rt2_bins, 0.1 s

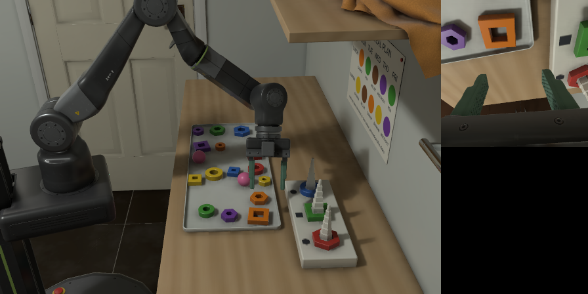R 556 -290 917, -17 -41 -90, 92 -39 1, 67. Base. Camera 154 -1232 1619, 25 83 -50, 95 -30 -3

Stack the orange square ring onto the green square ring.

0 124 130 118 128 128 126 100 128 128 128
